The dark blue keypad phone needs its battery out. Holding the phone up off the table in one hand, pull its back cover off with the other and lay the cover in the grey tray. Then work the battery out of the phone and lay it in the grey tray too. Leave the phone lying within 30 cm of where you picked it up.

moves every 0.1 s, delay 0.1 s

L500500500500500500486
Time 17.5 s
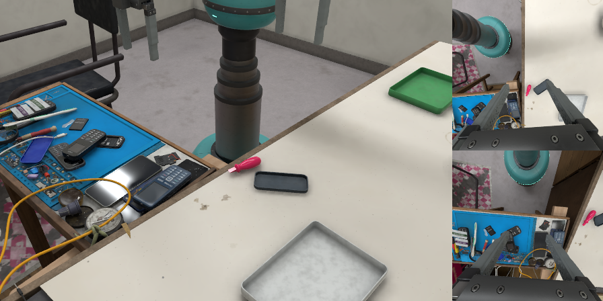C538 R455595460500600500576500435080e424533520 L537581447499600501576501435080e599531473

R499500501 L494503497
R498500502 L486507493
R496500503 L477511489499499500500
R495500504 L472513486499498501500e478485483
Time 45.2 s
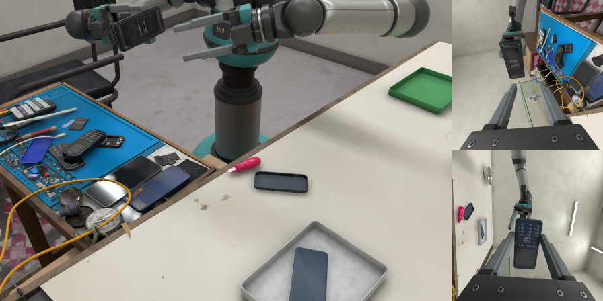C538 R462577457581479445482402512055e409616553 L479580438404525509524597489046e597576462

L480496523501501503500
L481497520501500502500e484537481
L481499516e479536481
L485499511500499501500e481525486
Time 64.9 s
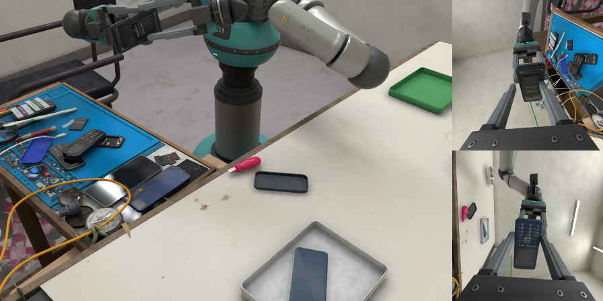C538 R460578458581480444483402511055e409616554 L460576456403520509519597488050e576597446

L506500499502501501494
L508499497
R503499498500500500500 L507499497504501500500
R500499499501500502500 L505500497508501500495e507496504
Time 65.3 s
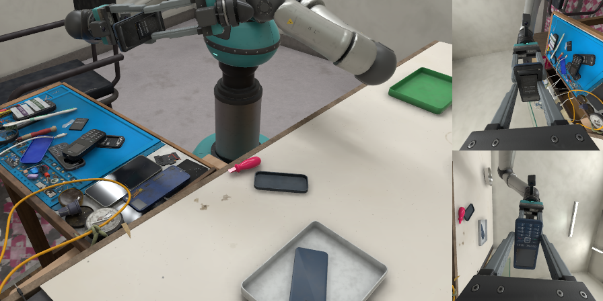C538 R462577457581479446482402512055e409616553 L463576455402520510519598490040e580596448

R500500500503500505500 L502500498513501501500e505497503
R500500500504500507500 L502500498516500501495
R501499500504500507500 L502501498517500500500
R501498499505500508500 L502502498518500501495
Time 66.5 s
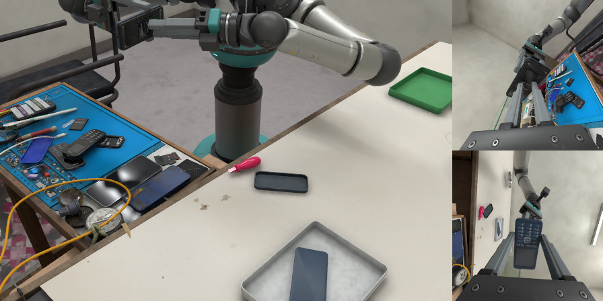C538 R463576457583503444503400499055e404602552 L464578452402506521517581555017e584598451

L499501500509500501500
hold
hold
hold
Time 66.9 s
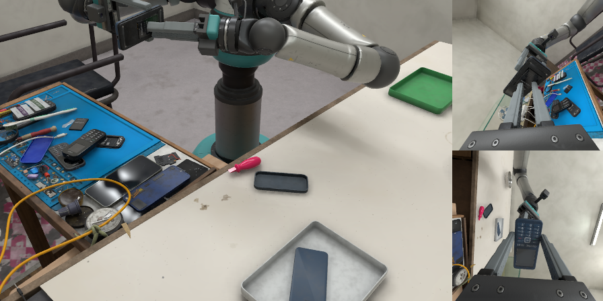C538 R463576457583503444503400499055e404602552 L463578452403502522517573566017e584600452

R501500500502500503500 L499500501499500499500
R501499499505500507500
R501499499506500510500 L500501501499500499500
R501499499506500510500e498476495
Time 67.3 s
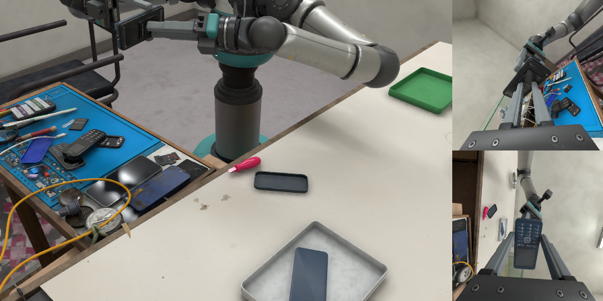C538 R463576456582511444510401495055e404599551 L463578452403503522517574565017e584599451

R501499499505500508500
R501499499504500506500
hold
hold
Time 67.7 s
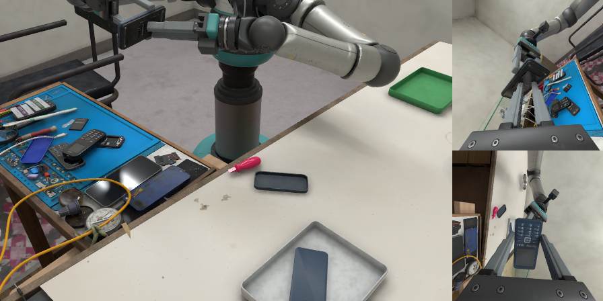C538 R463576456580524446521403488055e403591549 L463579452403504522518574565017e584599451

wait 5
R501500500
hold
hold
R501500500498500497500 L499499499498501497500
R501500500496500494500 L499499498496501493500
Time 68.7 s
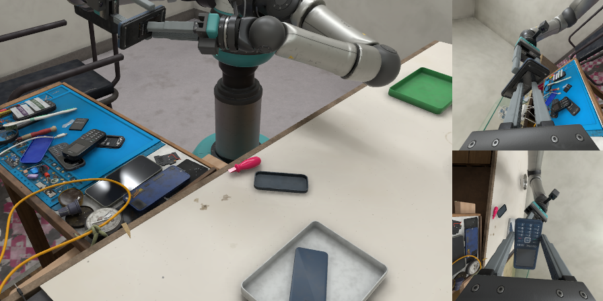C538 R464576456580524445521403488055e403590549 L463579452403504522518574565017e584599451

R501501500493500490500 L499499498493500490500
R502501500492499487500 L500499499489499489500
R501501500492499487500 L500499499486499491500
R501501500493500489500 L500499498484499494500
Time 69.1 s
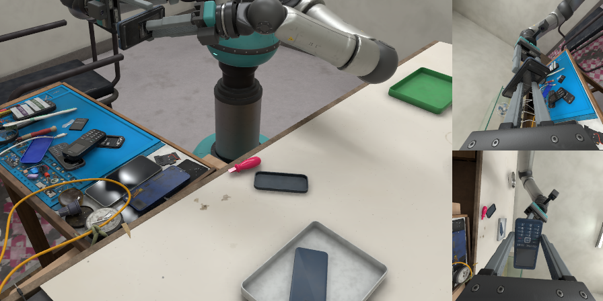C538 R464576456583505444505400498055e404599551 L463578452404521521529578555017e581596449

R501501500494500490500 L500499498483500497500
R501501500494500491500 L501498499482501499522
R500501499495500492500e505515501 L501498499482501501500
R500500500496500493500 L500498499483502502500
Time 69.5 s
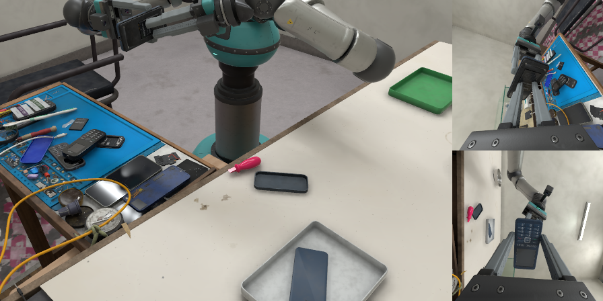C538 R464577456582488444490401507055e407610552 L463578451406529515533589533023e578594447

R500500500497500495500 L500499499484502504500
R500500500498500496500 L500499499485502505500
R500500500499500498500 L501499500485503506500
R500500500499500499500 L500499500486503507500
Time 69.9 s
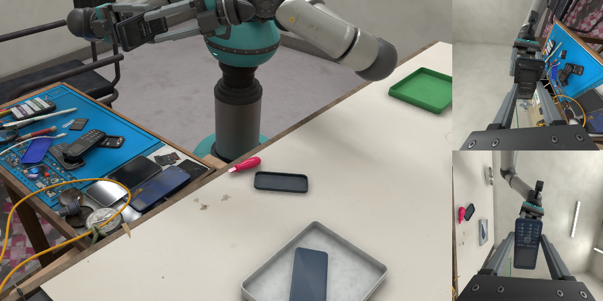C538 R464577456581480445483402511055e409614552 L463577451404527511528596510039e580593448

L500499500487503507500
L500499500488503507500
R500500500 L500499500493502505500
L500500500
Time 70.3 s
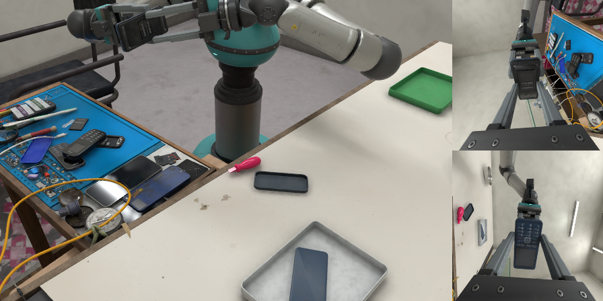C538 R464577456581479445483402511055e409615552 L463577451402519511518598491039e583594450

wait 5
R499500500
hold
hold
hold
L499501503
L498502505
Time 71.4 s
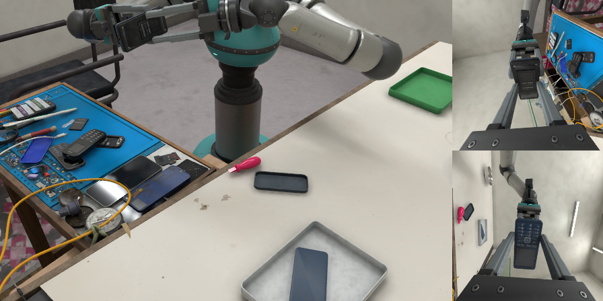C538 R464577456581479445483402511055e409615552 L463577451402518511517598490039e583594450

L497502504
L497501503
hold
hold
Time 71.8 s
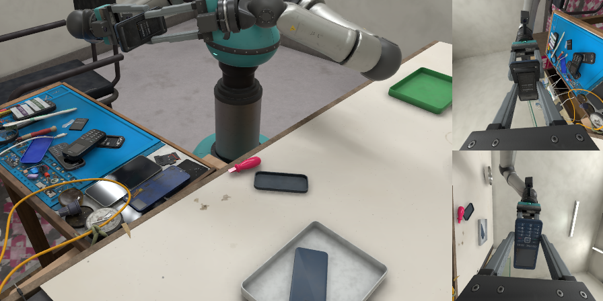C538 R463577456581479445483402511055e409615552 L463577452402518510517598490039e583594450

hold
L499501502500501500491
hold
hold
hold
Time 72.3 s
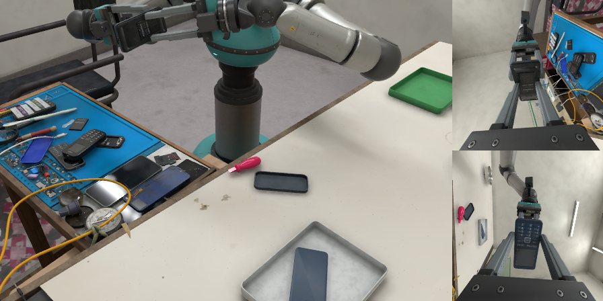C538 R463577456581479445483402511055e409615552 L463577452402518511517598490033e583594450

hold
L499502502500500499496
hold
hold
hold
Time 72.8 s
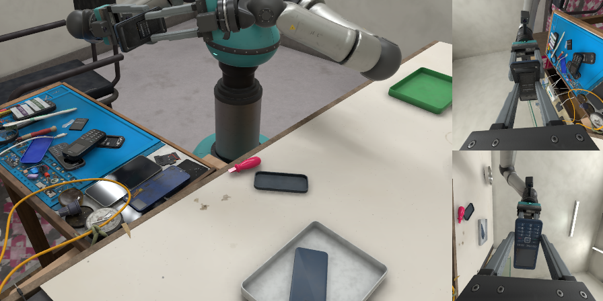C538 R463577456581479445483402511055e409615552 L463577452402518510517598490033e583594450

L500501500
L502500499
L504500498
L505500498
L506499496
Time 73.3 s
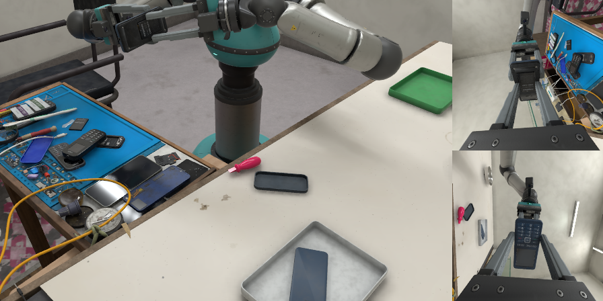C538 R464577456581479445483402511055e409615552 L463577452402518511517598490033e583594450

L507498495
L510498494
L510498494
L507498496500501500500
